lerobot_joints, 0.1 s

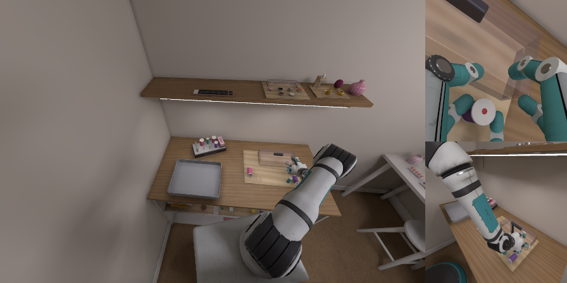R joints 60 75 81 -59 -36 134, 523 -544 887, 74 -27 -62, -50 -83 -24, 56, tips 0 -36 146, 34 -11 146, 21 29 146, -21 30 147, -34 -12 147. Torso joints 876. Base. Camera 20 168 1823, 67 -13 -73, -19 -98 0
{"j1.pos": 59.9, "j2.pos": 75.1, "j3.pos": 81.1, "j4.pos": -58.9, "j5.pos": -36.2, "j6.pos": 133.7, "grip.pos": 35, "thumb_x.pos": 0.0, "thumb_y.pos": -35.7, "thumb_z.pos": 146.4, "index_x.pos": 33.9, "index_y.pos": -10.8, "index_z.pos": 146.4, "middle_x.pos": 21.1, "middle_y.pos": 28.8, "middle_z.pos": 146.3, "ring_x.pos": -20.8, "ring_y.pos": 29.9, "ring_z.pos": 146.7, "little_x.pos": -34.4, "little_y.pos": -12.1, "little_z.pos": 146.9, "t1.pos": 876.2, "forward.pos": 0.0, "left.pos": 0.0, "turn_left.pos": 0.0}

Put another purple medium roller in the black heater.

{"j1.pos": 59.9, "j2.pos": 73.9, "j3.pos": 82.1, "j4.pos": -59.1, "j5.pos": -36.1, "j6.pos": 134.0, "grip.pos": 36, "thumb_x.pos": 0.0, "thumb_y.pos": -36.4, "thumb_z.pos": 146.5, "index_x.pos": 34.3, "index_y.pos": -10.8, "index_z.pos": 146.5, "middle_x.pos": 21.3, "middle_y.pos": 29.3, "middle_z.pos": 146.4, "ring_x.pos": -22.0, "ring_y.pos": 29.0, "ring_z.pos": 146.6, "little_x.pos": -36.1, "little_y.pos": -10.4, "little_z.pos": 147.5, "t1.pos": 876.2, "forward.pos": 0.0, "left.pos": 0.0, "turn_left.pos": 0.0}
